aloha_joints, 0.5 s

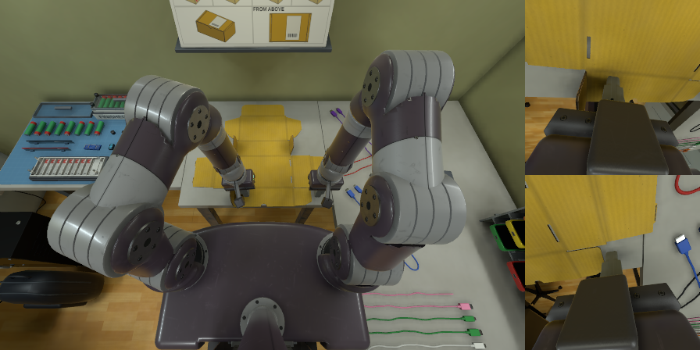R joints 1 14 41 122 20 3 -21, 298 -191 820, 0 2 -100, 1 -100 -2, 0. L joints -21 4 61 104 50 12 -28, 301 57 815, 0 -17 -99, 1 -99 17, 0. Torso joints 675. Base. Head 0 63. Camera 5 -1 1530, 45 0 -89, 0 -100 0
[-0.370, 0.063, 1.060, 1.816, 0.877, 0.208, -0.483, 0.00, 0.021, 0.247, 0.723, 2.124, 0.342, 0.048, -0.371, 0.00, 0.675, 0.000, 0.000, 0.000, 0.002, 1.100]

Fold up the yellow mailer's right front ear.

[-0.368, 0.065, 1.080, 1.797, 0.885, 0.207, -0.494, 0.00, 0.017, 0.245, 0.805, 2.066, 0.354, 0.025, -0.380, 0.00, 0.674, 0.000, 0.000, 0.000, 0.004, 1.098]
